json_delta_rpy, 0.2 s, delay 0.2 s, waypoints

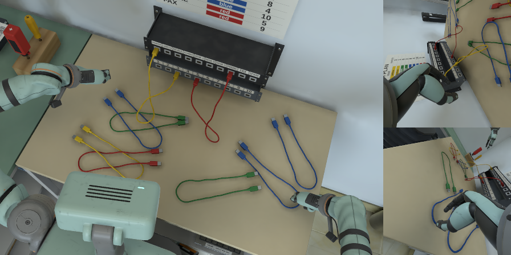R 426 -434 46, 14 -4 -99, 22 97 -1, 14, tips 13 21 105, 13 58 106, 5 36 62. L 541 264 245, 63 22 -74, -33 95 0, 13, tips 13 -21 104, 13 -58 105, 6 -36 62. Base. Camera 30 -172 1219, 41 11 -91, 33 -94 3

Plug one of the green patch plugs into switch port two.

{"right": {"position": {"x": 0.0, "y": 0.0, "z": 4.0}, "rotation": {"roll": 0.2, "pitch": -0.2, "yaw": 0.3}, "thumb": {"thumb_x": 0.0, "thumb_y": 0.1, "thumb_z": 0.0}, "index": {"index_x": -0.1, "index_y": 0.3, "index_z": -0.3}, "middle": {"middle_x": 0.0, "middle_y": 0.0, "middle_z": 0.1}}, "left": {"position": {"x": 1.0, "y": -0.2, "z": -0.6}, "rotation": {"roll": -0.1, "pitch": 0.0, "yaw": 0.0}, "grip": 0.16, "thumb": {"thumb_x": 0.4, "thumb_y": -0.4, "thumb_z": 0.0}, "index": {"index_x": -0.1, "index_y": 0.3, "index_z": 0.0}, "middle": {"middle_x": -0.1, "middle_y": -0.2, "middle_z": -0.3}}, "base": {"forward": -0.2, "left": 0.0, "turn_left": 0.0}}
